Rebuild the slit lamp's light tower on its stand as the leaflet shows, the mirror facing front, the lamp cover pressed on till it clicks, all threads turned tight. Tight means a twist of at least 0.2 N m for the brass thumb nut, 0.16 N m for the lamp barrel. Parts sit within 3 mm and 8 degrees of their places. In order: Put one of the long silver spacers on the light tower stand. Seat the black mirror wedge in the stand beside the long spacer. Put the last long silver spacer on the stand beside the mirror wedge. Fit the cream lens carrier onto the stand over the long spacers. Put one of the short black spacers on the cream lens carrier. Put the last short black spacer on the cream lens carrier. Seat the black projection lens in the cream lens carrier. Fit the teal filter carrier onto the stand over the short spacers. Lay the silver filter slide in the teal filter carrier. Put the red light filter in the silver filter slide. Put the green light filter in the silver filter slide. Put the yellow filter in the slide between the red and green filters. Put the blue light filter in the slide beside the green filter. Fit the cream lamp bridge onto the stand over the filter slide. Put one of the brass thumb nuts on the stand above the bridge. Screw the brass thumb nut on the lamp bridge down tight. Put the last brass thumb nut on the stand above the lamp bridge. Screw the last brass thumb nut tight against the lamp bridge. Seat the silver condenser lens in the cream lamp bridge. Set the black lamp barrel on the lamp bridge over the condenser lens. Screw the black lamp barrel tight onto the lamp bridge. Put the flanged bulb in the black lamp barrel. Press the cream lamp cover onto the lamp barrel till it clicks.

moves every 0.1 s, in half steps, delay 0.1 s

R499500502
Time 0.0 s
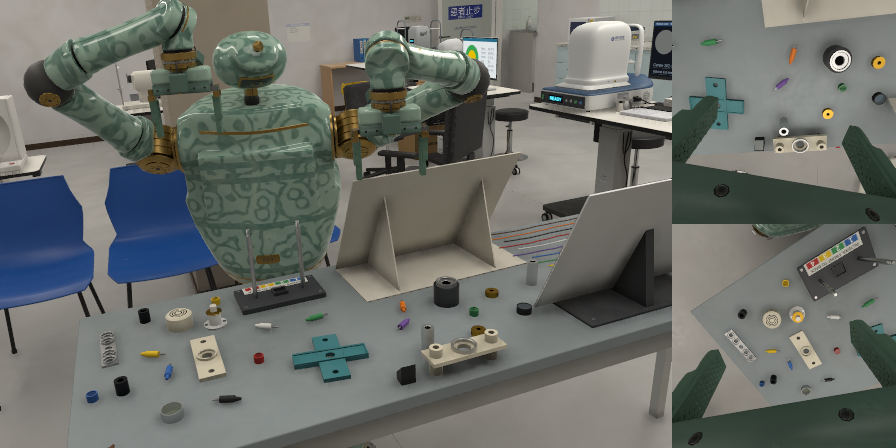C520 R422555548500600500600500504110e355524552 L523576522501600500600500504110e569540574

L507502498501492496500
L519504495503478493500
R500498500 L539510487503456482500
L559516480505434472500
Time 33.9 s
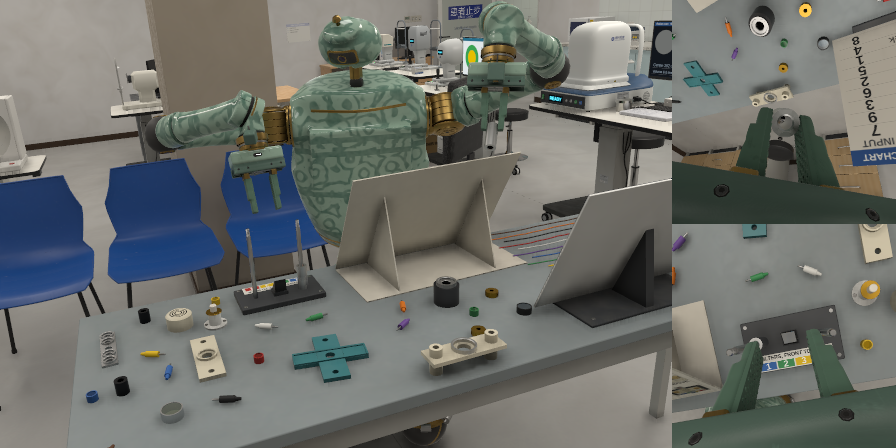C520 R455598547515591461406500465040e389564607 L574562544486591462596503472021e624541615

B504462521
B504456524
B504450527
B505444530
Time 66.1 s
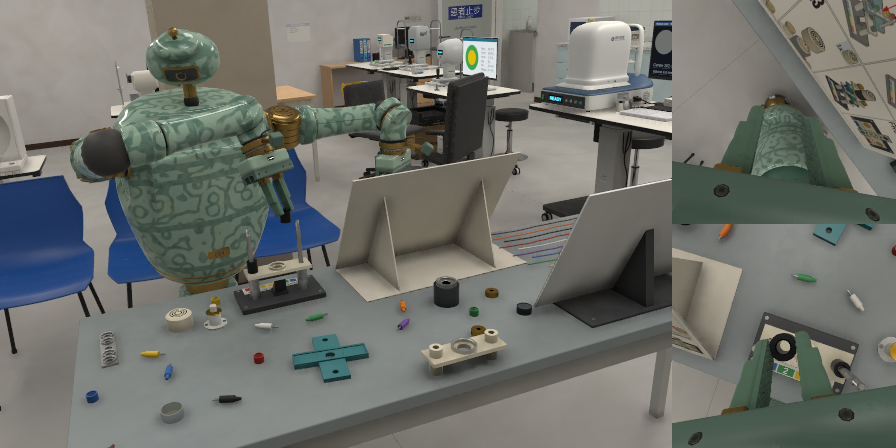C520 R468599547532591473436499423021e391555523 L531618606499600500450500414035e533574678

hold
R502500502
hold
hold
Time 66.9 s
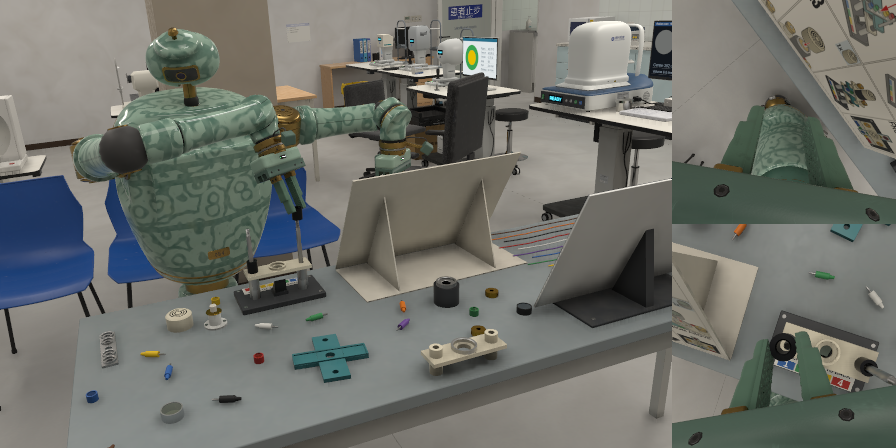C520 R473601551533591473436500424021e396555526 L531618606500600500450500414035e533574678

R498526500
R500532500
R500546500
R500562500
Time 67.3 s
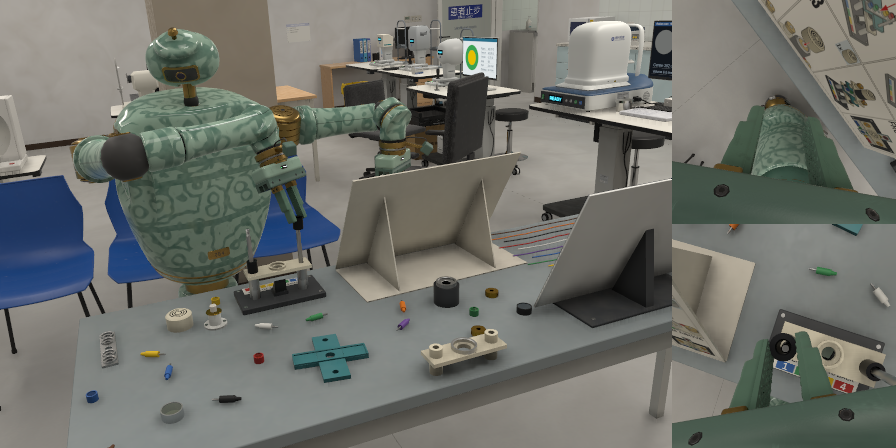C520 R473607551532591473435500424021e397559526 L531617606500600500450500414035e533574678

R502572500
R502570498
R502556498
R502540498
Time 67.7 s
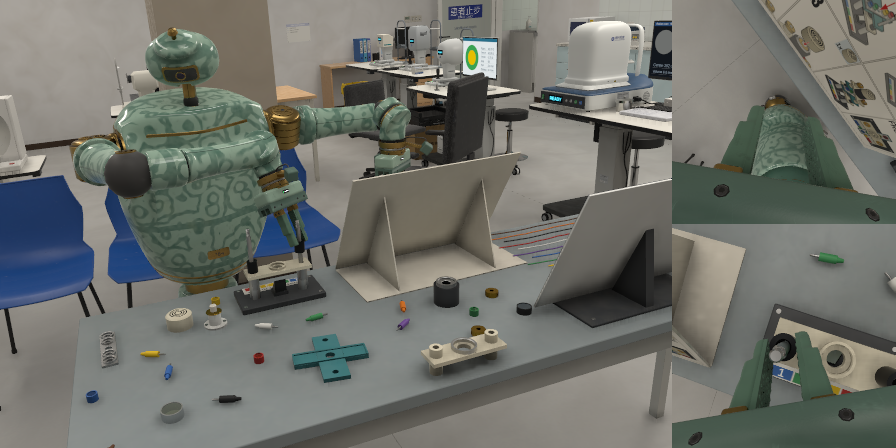C520 R472621551532591473435500424021e397567525 L531617606500600500450500414035e533574678

R502528498
R502520498
R504512498
hold
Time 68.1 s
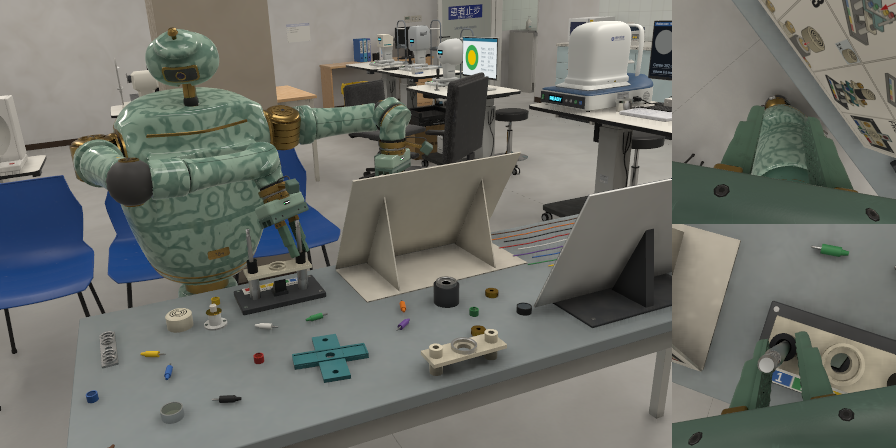C520 R472626552533590472436500424021e397571524 L531617606500600500450500414035e533574678

hold
R502508498500500502514
hold
R502502500
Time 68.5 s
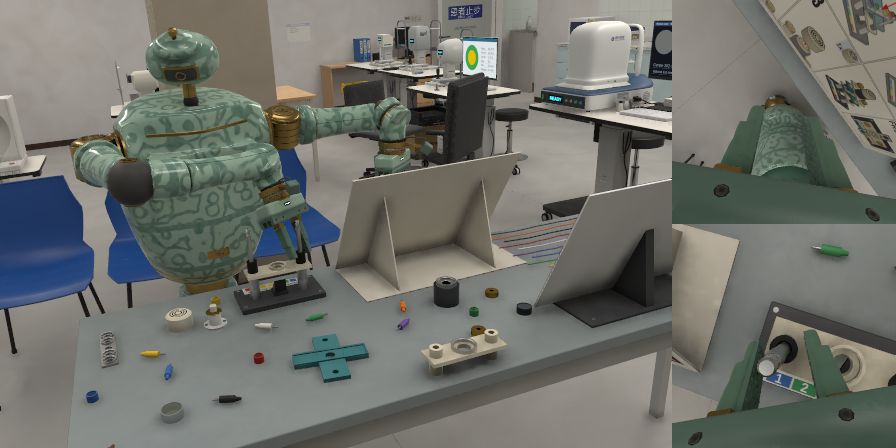C520 R473627551532591472435499424035e397571525 L531618606500600500450500414035e533574678

hold
R498494502
R496484504
R494466506
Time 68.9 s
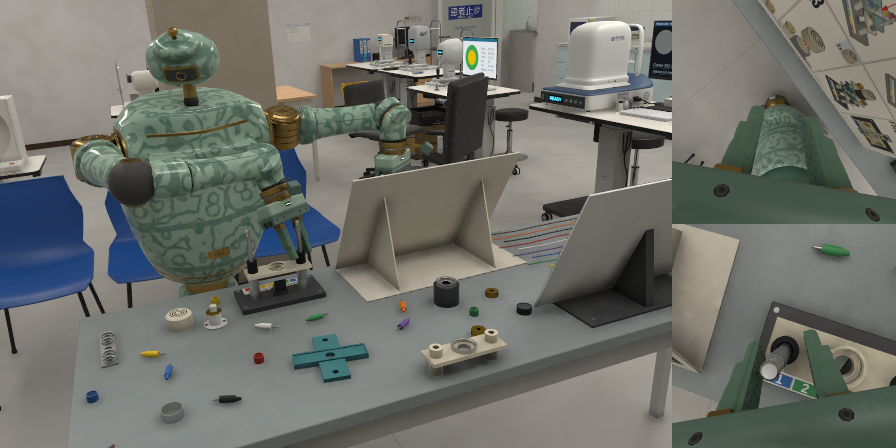C520 R473627551532591472435499424035e398571525 L531618606500600500450500414035e533574678

R491436507
R493408508
R496390504
R498382502
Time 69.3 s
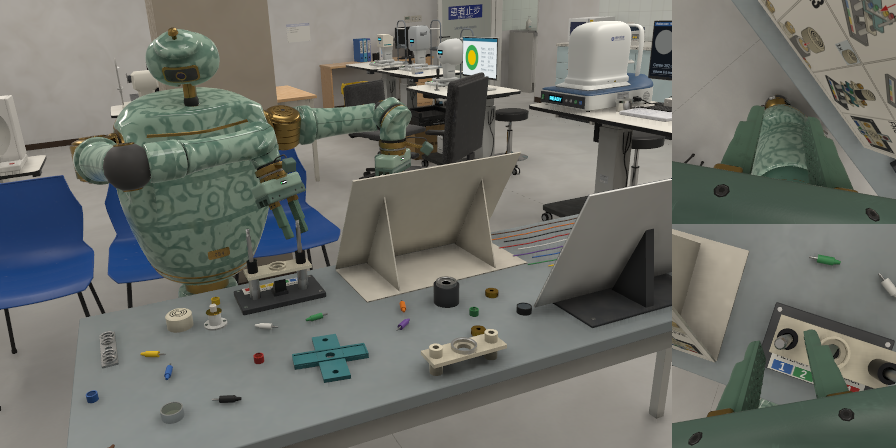C520 R472612553532590472436500423035e397563525 L531618606500600500450500414035e533574678

R500380502
R500382502
R500386502
R500396502
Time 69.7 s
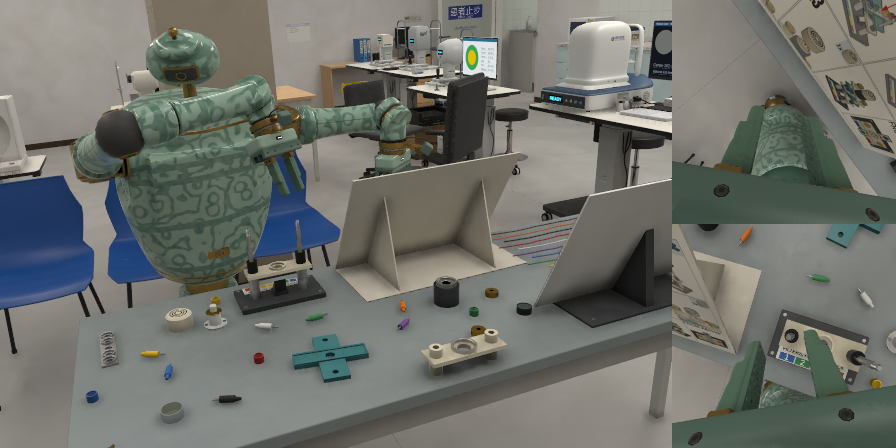C520 R471587553532591472436500423035e395548528 L531618606500600500450500414035e533574678

R500422502
R500448502
R498474500
hold
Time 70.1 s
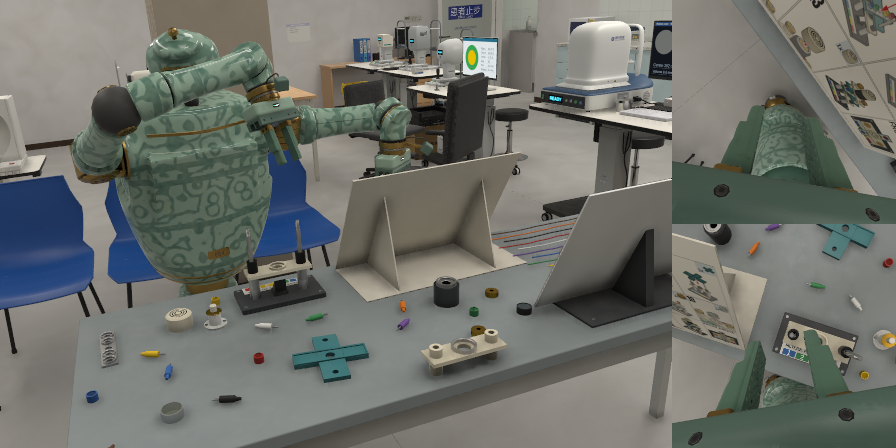C520 R471573553532591473436499423035e394538532 L531618606500600500450500414035e533574678

hold
hold
B501501501
B503503503
B505505505
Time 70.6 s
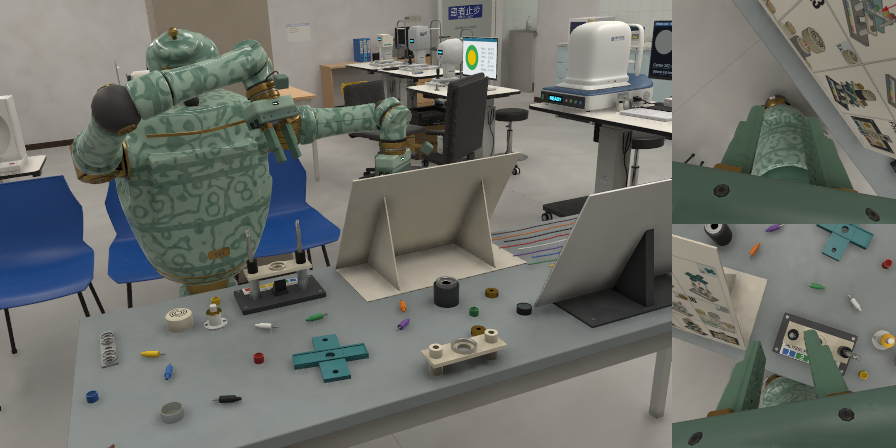C520 R472572553532591473436499423035e394537532 L531617606500600500450500413035e533574678

B508508508
B512511512
B515514515
B517516517
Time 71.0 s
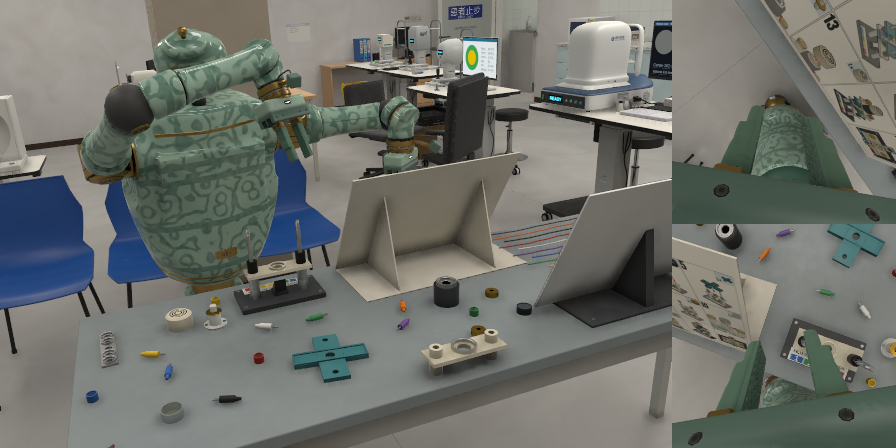C520 R481572553533591474438499421035e404537531 L539617609500600500453500412035e538574681

B519519520
B521520522
B523522523
B524524525
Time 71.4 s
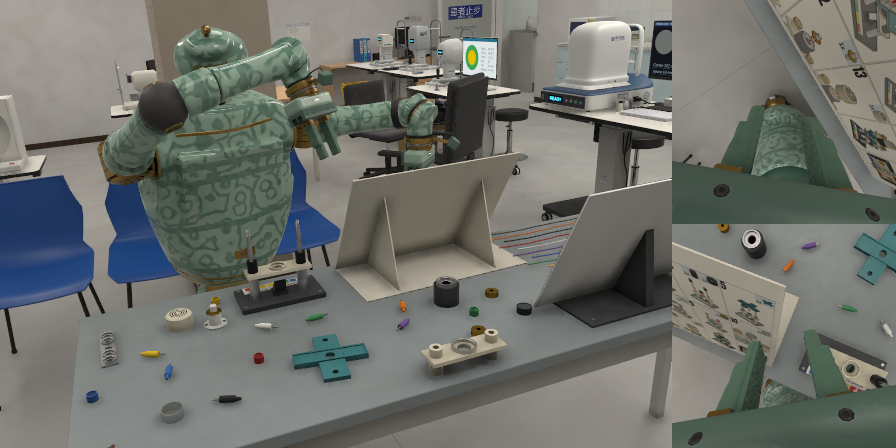C520 R495572556534591475443499418035e417537529 L550617614500600500457500410035e544574685

B525525526
B526526527
B527527528
B527527528
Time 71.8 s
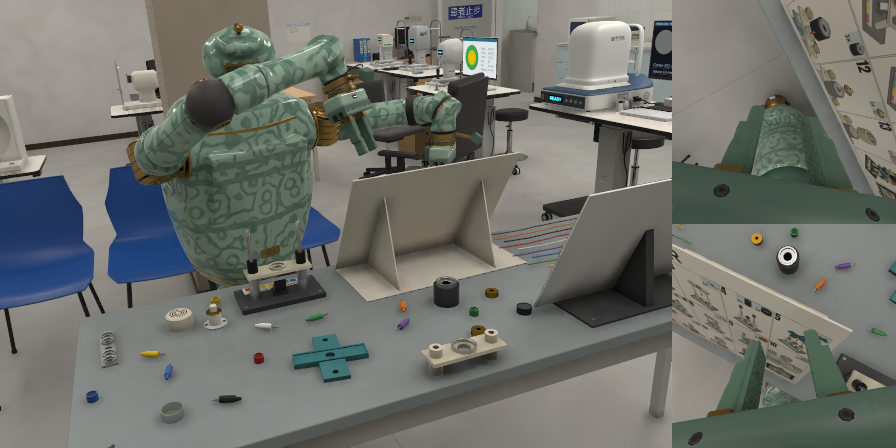C520 R516572560536591478449499414035e440537527 L566617622500600500464500407035e555574692

B527526527
B526525526
B525524526
B523523525
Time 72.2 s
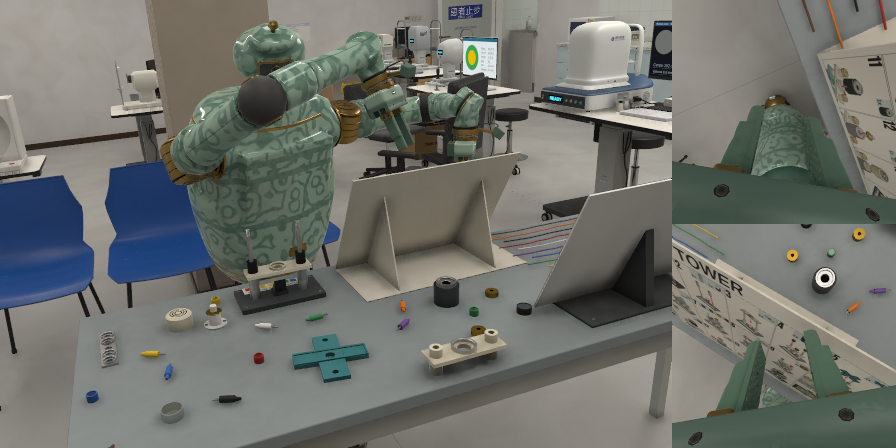C520 R537572566538591481456499410035e464537527 L582618632500600500472500404035e565574701

B522522523
B520520520
B518518518
B516515516
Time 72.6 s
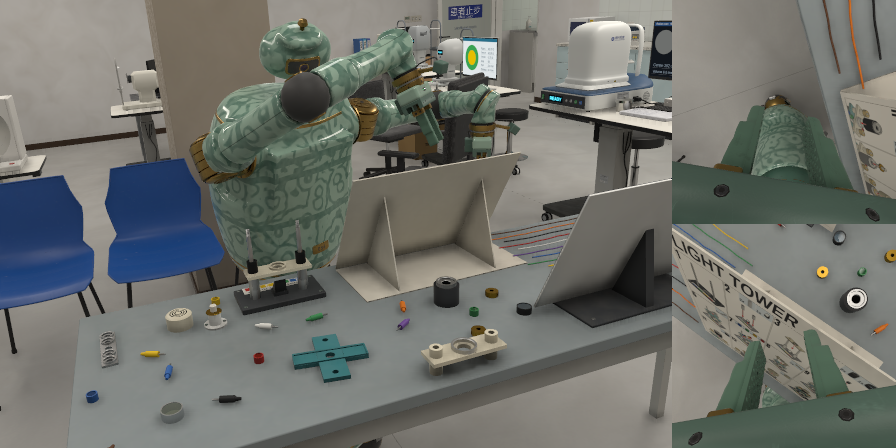C520 R554572572539591483462499408035e484537529 L595618641500600500478500402035e574574709

B513512513
B510510510
B507507507
B504504504
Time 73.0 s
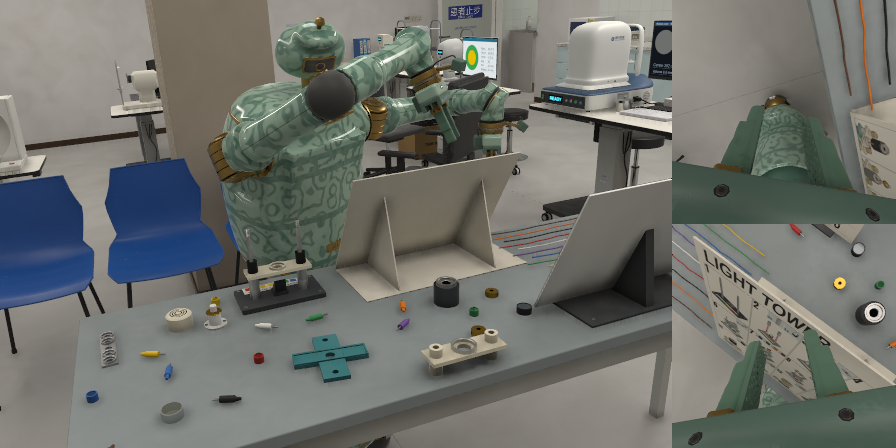C520 R563572576539591485465499406035e496537531 L601618646500600500482500402035e579574714

hold
hold
hold
hold
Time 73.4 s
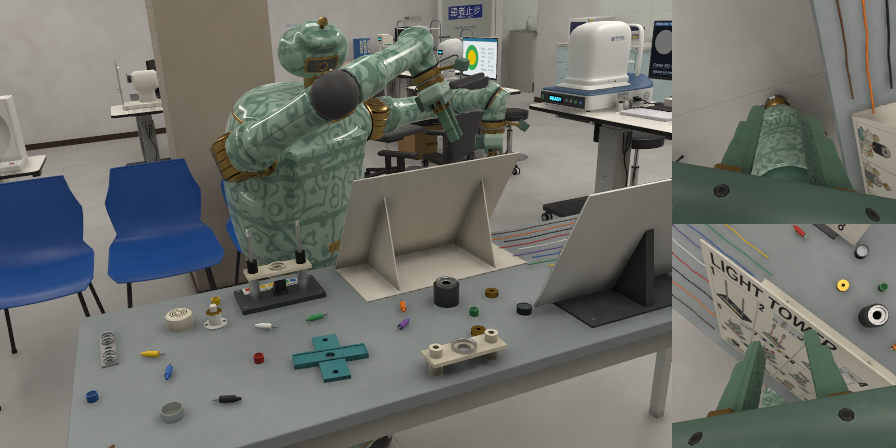C520 R564572576539591485466499406035e498537531 L602617647500600500482500402035e579574715

R505500483500496500511
R513500460500492500500
R527500424502488501500
R538504401501482503500
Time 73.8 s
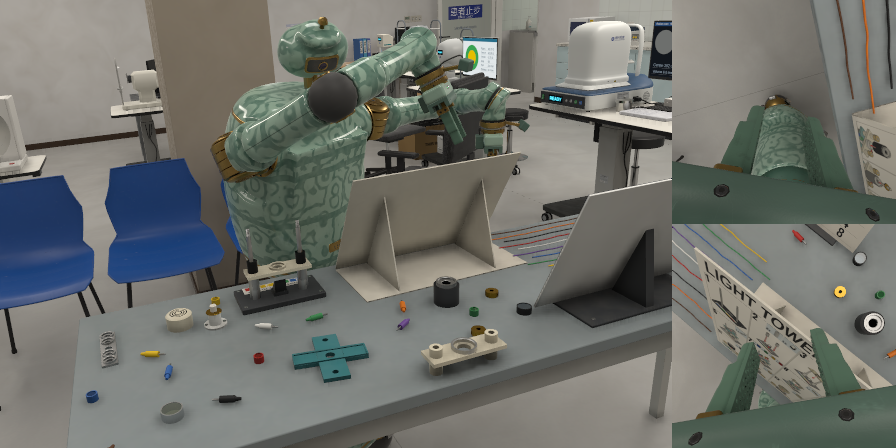C520 R566573571540591486469499405046e497538529 L602618647500600500482500402035e579574715

R541520393501480503500
R538538399500482500500
R534564408501484498500
R533584412501484498500
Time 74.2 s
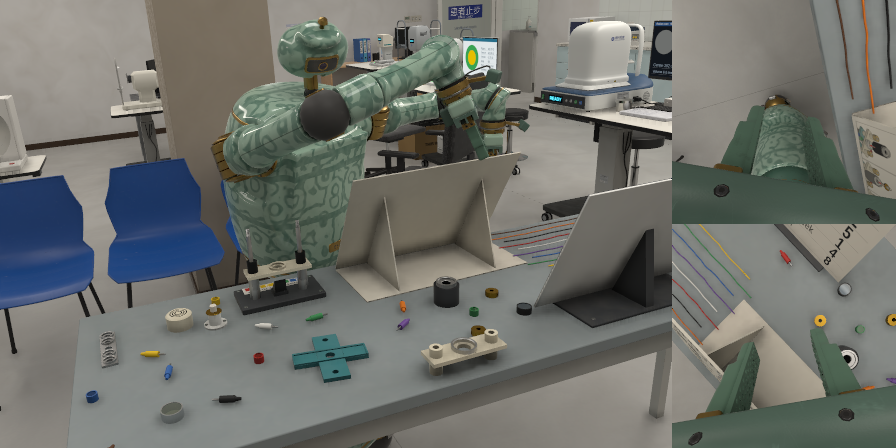C520 R574579549540591492482500402046e493544520 L602618647500600500482500402035e579574715

R532594413500486500500
R532596418500486500500
R531594420499486497500
R532596418499484497500
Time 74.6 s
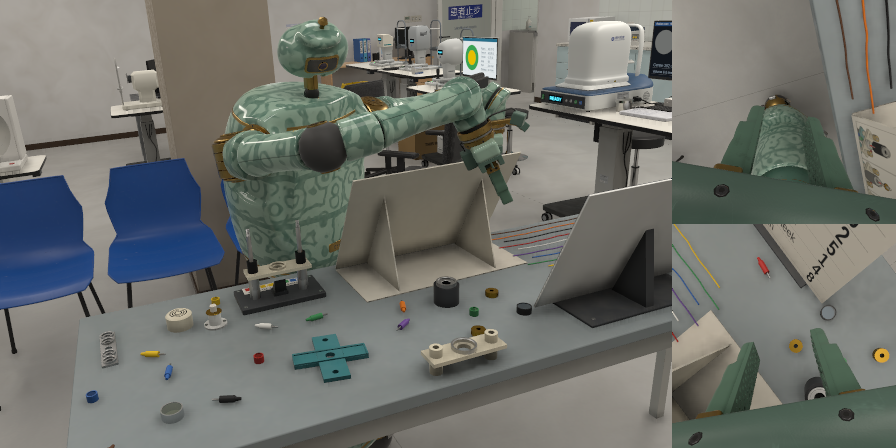C520 R581599532540592497493500400046e491558514 L602618647500600500482500402035e579574715

R531594420499486497500
R527598429501488498500
R518606453501492498500
R510610478
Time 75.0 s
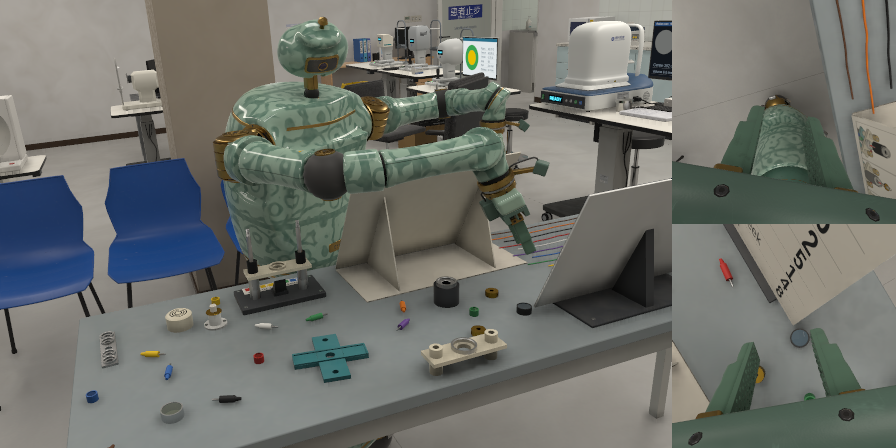C520 R586619516540592502503501400046e493570513 L602618647500600500482500402035e579574715

R504588495
R501560503
R499528502
R499510502498500499500
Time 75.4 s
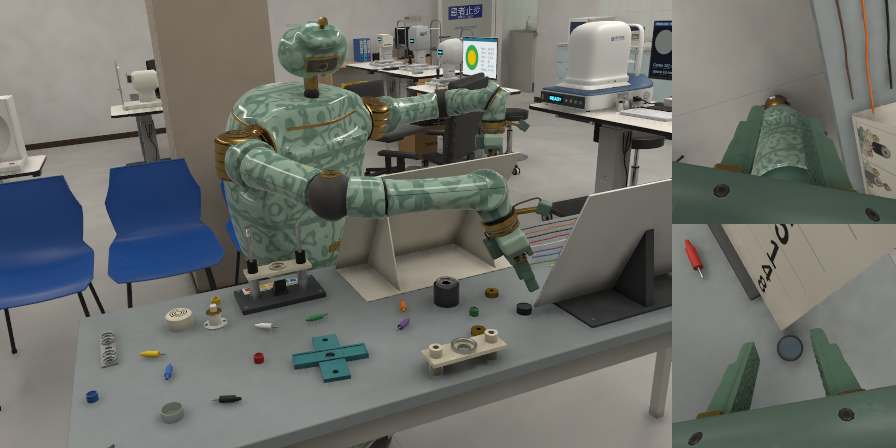C520 R587636515540591502503501400046e493581514 L602618647500600500482500402035e579574715

hold
hold
R497516501
R495534498
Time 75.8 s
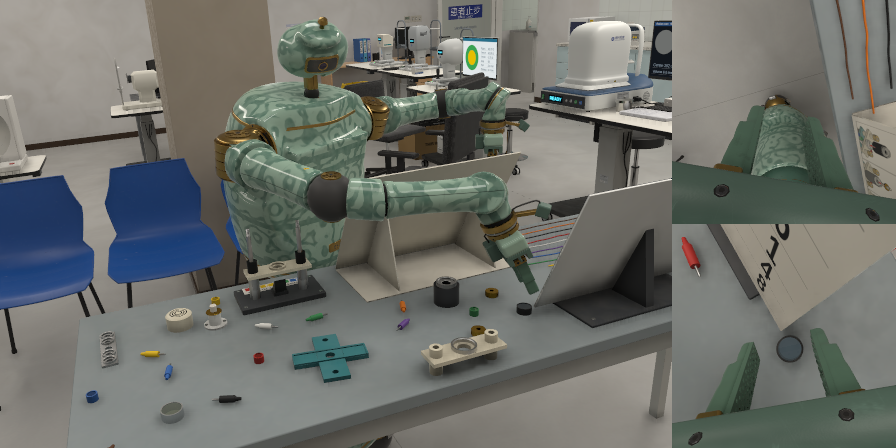C520 R587637515541591501503500400046e493582514 L602618647500600500482500402035e579574715

R495544498
R496542498
R497532501
R500518500
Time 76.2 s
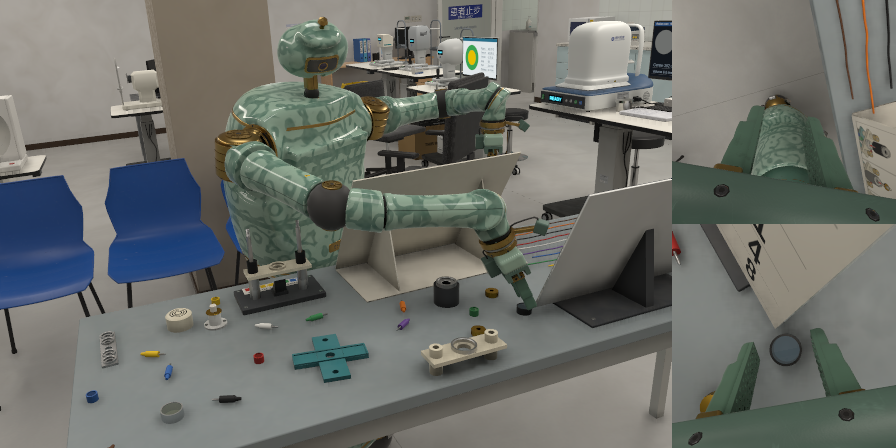C520 R586646514540591501503500400046e493586515 L602618647500600500482500402035e579574715

R500508500
hold
hold
R497498501501500498460
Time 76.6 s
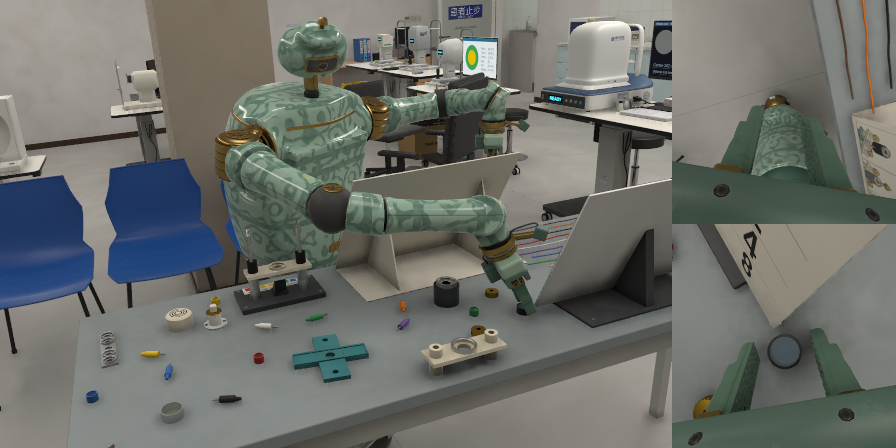C520 R586648514540591501503500400046e493588515 L602618647500600500482500402035e579574715

R500498500501500498460
R500500500500500500462
hold
hold
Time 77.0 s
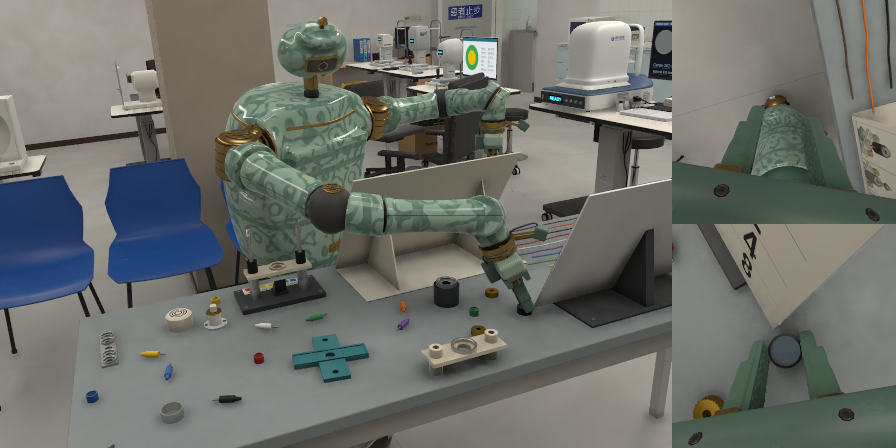C520 R586648514541591501503500400029e493588515 L602618647500600500482500402035e579574715

hold
R497480501
R497458501
R498422499
R497398501
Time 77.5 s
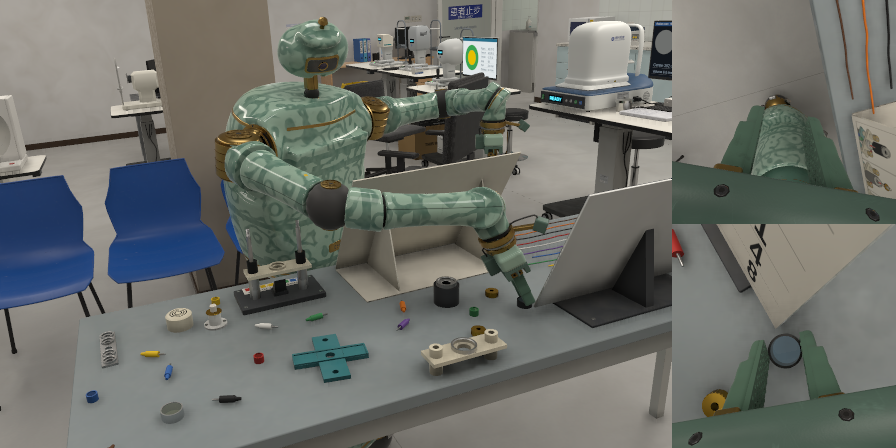C520 R586642514541591501503500400028e492586514 L602618647500600500482500402035e579574715

R499382502
R499386502
R499410502
R497442501
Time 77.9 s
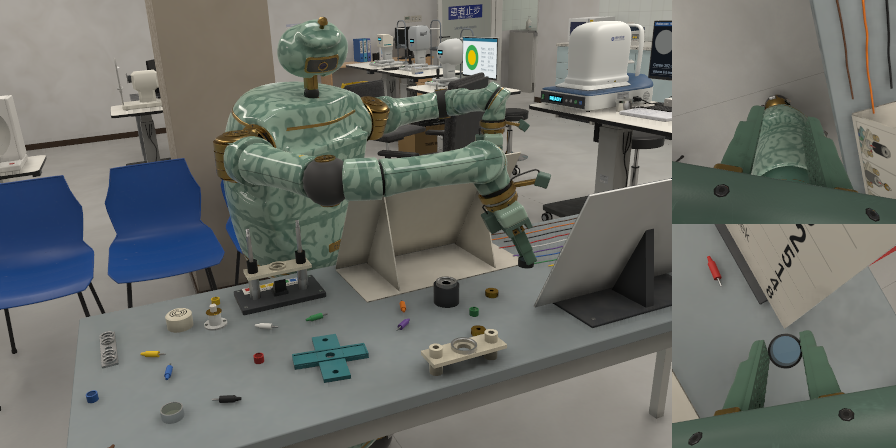C520 R586619514541591501503500400028e492573512 L602618647500600500482500402035e579574715

R498472499
R500490500
hold
hold
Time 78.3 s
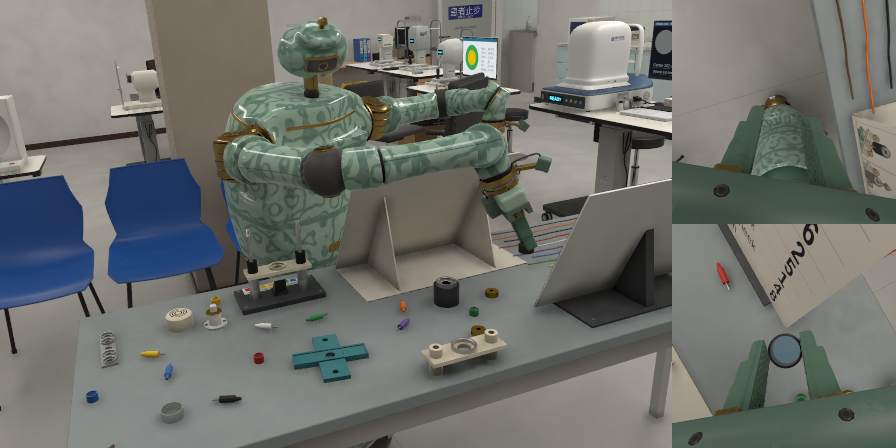C520 R586614514541591502504500400028e492569513 L602618647500600500482500402035e579574715

hold
B493496494
B480489485
B467482475
B457476468
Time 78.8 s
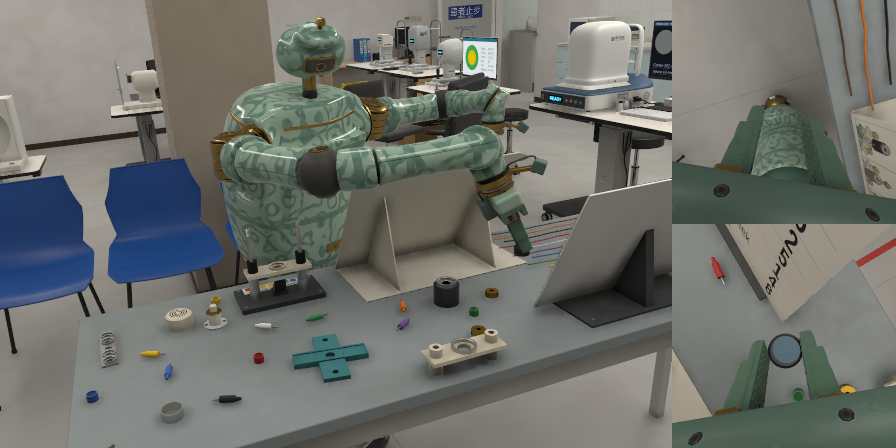C520 R581615513540592501502500400028e486569513 L600618645499600500480500402035e577574713

B451473464
B451473464
R499498502 B456476466
B465481473
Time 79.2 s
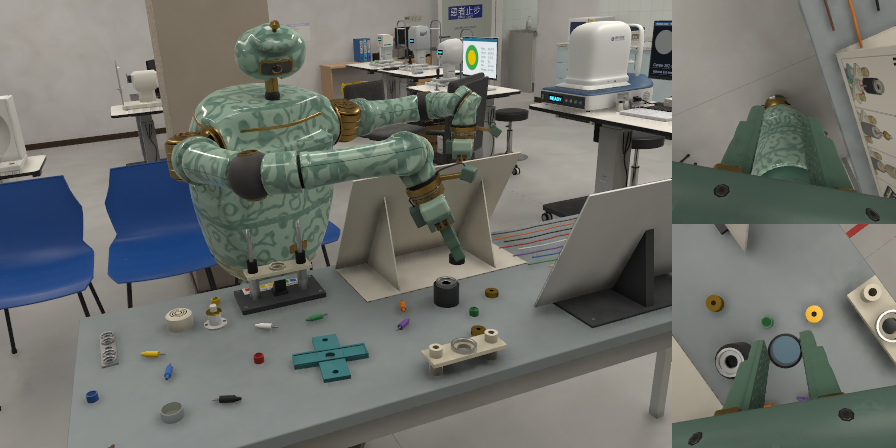C520 R546614506541591497492500400028e453569516 L578617636500600500471500404035e563574706

B478488483
hold
hold
hold
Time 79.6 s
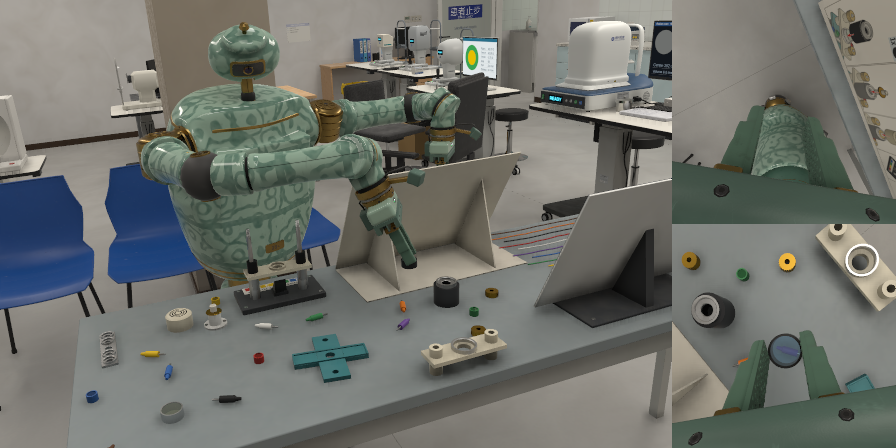C520 R528614504541591495486500401028e435569518 L566617632500600500466500406035e556574703

hold
hold
hold
hold
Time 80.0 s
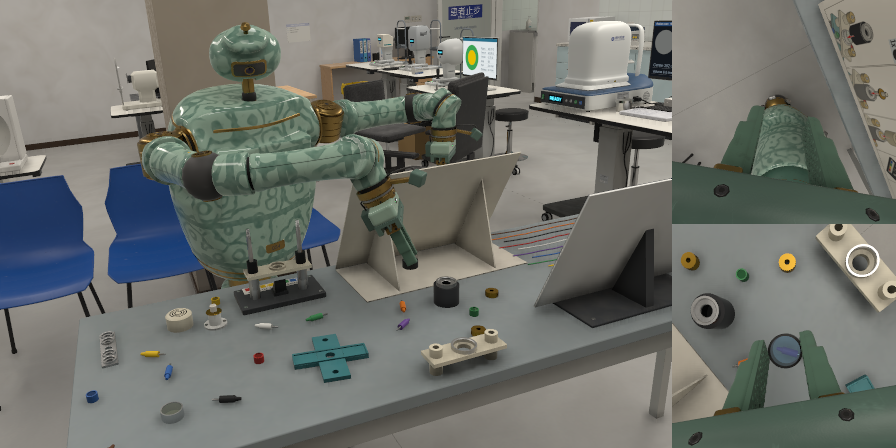C520 R528614504541591495486500401028e436569518 L566617632500600500466500406035e556574703

hold
hold
R483496510497488503500
R466494522496472509500
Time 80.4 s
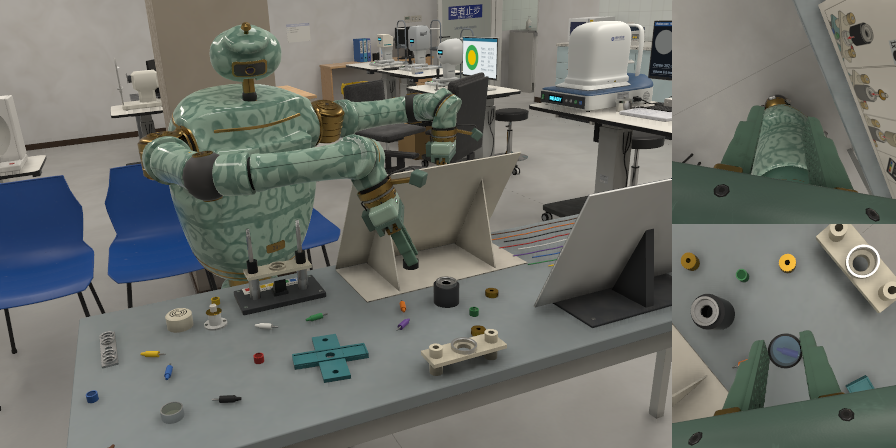C520 R528614504541591495487500401028e436569518 L567618632500600500466500406035e556574703

R436488540492450516500
R412486554491430520500
R397484563493416521500
R390484567497412522500
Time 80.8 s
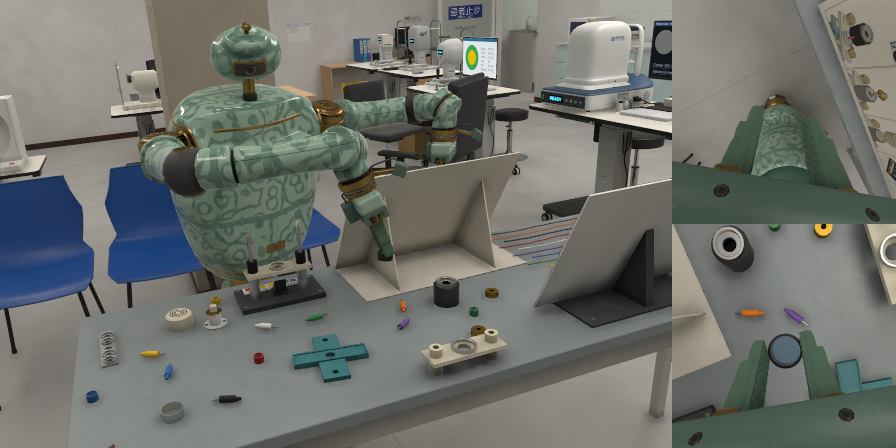C520 R515611513531595503527494404028e428565514 L567618632500600500466500406035e556574703

R390482569499410518500
R390484569504408516500
R390488569507406512500
R388490569512406509500
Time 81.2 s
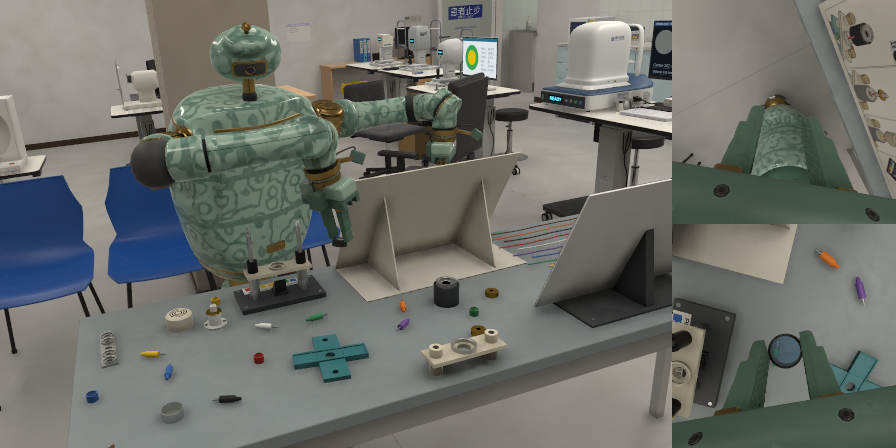C520 R493608527514597517580499439028e415559511 L567618632500600500466500406035e556574703

R388492569515408506500
R393494566520412503500
R407506559520422501500
R422524548518436501500
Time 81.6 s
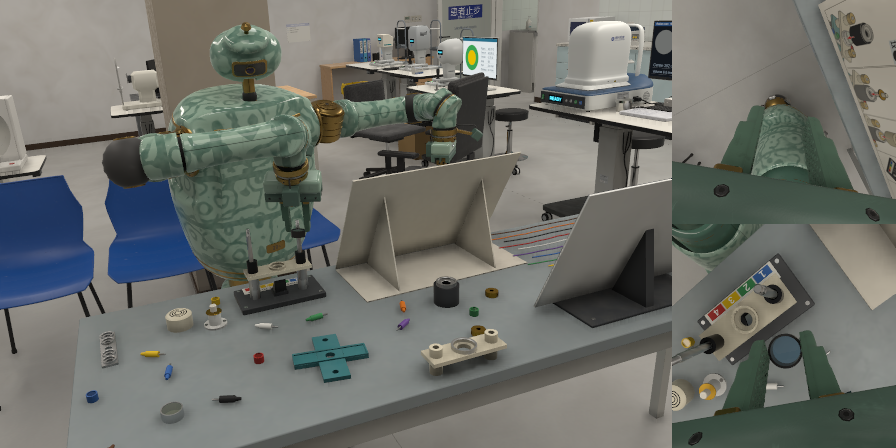C520 R471607541497595531600503499028e404558509 L567618632500600500466500406035e556574703

R442556535515452500500
R459580525513466499500
R475576516509480498500
R485552511504490499500
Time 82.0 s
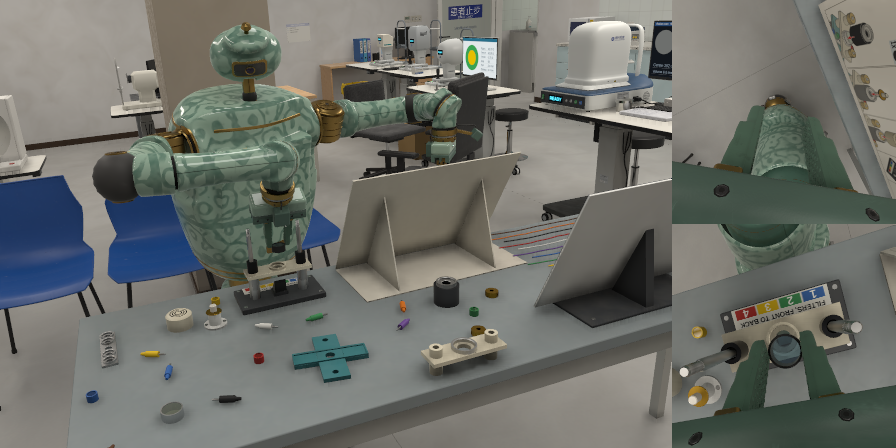C520 R460619547487592538595501531028e398564508 L567618632500600500466500406035e556574703

R493526504
R498508501500498500500
hold
hold
